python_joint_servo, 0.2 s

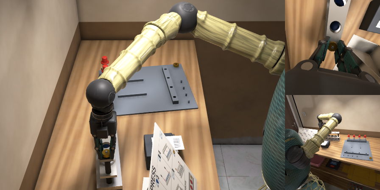R joints 110 -1 79 83 -68 -81 -31, 674 291 176, -1 0 -100, -93 -36 0, 25. Torso joints 589. Base. Camera 200 1129 1088, 31 -75 -59, -93 -37 -2
arm.servo_j([1.915, -0.024, 1.373, 1.441, -1.194, -1.421, -0.536])
arm.gripper.move(0.025)
torso.move(0.589)
base.move(0.000, 0.000, 0.000)

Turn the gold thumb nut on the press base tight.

arm.servo_j([1.953, -0.034, 1.327, 1.438, -1.144, -1.389, -0.094])
arm.gripper.move(0.000)
torso.move(0.587)
